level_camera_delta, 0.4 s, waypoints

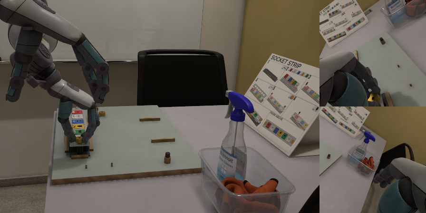R -173 175 599, 0 100 0, 97 0 24, 119, tips 21 -14 152, 30 130 154, 6 130 155. L -215 407 950, 0 100 0, -95 0 -30, 13, tips 22 -40 153, 34 -73 155, 8 -74 154. Base. Camera 487, 1 31 95, 100 -5 0

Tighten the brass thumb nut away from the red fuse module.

R500500500500500500500t500500500i500500500m500500500 L499499501498580499487t502476492i497514495m500509496 B500500500
